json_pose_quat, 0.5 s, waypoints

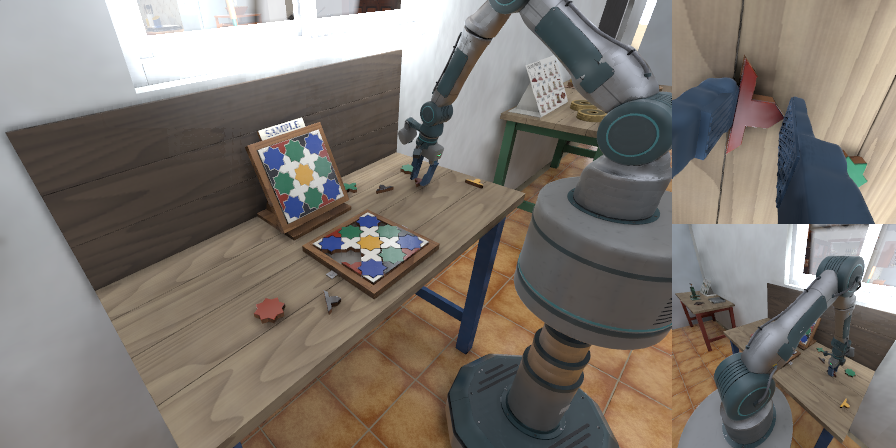R 598 126 34, 23 6 -97, 94 26 24, 33. Base. Camera -362 837 611, 77 -32 -55, -40 -91 -4
{"arm": {"position": [0.598, 0.126, 0.034], "rotation": [0.074, 0.603, 0.789, 0.094], "gripper": 0.033}, "base": [0.000, 0.000, 0.000]}

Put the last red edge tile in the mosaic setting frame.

{"arm": {"position": [0.550, 0.188, 0.077], "rotation": [0.053, 0.444, 0.888, 0.108], "gripper": 0.024}}
